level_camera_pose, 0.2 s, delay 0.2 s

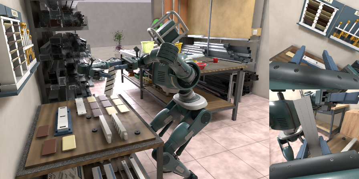R -166 291 1231, 93 20 -30, -27 -16 -95, 32. L -121 196 1073, -87 4 -49, -49 -16 86, 55. Base. Camera 532, -1 30 95, 100 3 0
R458573558593520470473484405032 L470549518413504451451484586055 B500500500

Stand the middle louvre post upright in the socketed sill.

R450571549587492451451501413019 L470548518413502450451483585055
